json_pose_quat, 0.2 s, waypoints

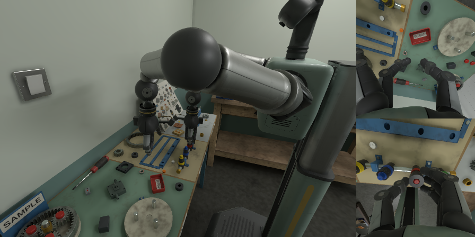R 419 82 83, 1 -1 -100, 36 -93 1, 29, tips 0 -22 145, 23 18 145, 0 24 147, -23 17 145. L 468 360 172, -1 0 -100, -43 90 1, 20, tips 0 19 145, 23 -102 129, 0 -18 147, -23 -102 129. Base. Camera 120 790 553, 43 -80 -42, -88 -48 3
{"right": {"position": [0.419, 0.082, 0.083], "rotation": [0.004, 0.983, 0.184, 0.003], "gripper": 0.029, "thumb": [0.000, -0.022, 0.145], "index": [0.023, 0.018, 0.145], "middle": [0.000, 0.024, 0.147], "ring": [-0.023, 0.017, 0.145]}, "left": {"position": [0.468, 0.360, 0.172], "rotation": [0.003, 0.218, -0.976, -0.003], "gripper": 0.020, "thumb": [0.000, 0.019, 0.145], "index": [0.023, -0.102, 0.129], "middle": [0.000, -0.018, 0.147], "ring": [-0.023, -0.102, 0.129]}, "base": [0.000, 0.000, 0.000]}

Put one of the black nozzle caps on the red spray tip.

{"right": {"position": [0.419, 0.083, 0.082], "rotation": [0.005, 0.999, 0.052, 0.002], "gripper": 0.014, "thumb": [0.000, -0.012, 0.142], "index": [0.023, 0.015, 0.145], "middle": [0.000, 0.012, 0.144], "ring": [-0.023, 0.014, 0.145]}, "left": {"position": [0.469, 0.360, 0.172], "rotation": [0.007, 0.219, -0.976, -0.001], "gripper": 0.021, "thumb": [0.000, 0.020, 0.146], "index": [0.023, -0.103, 0.130]}}
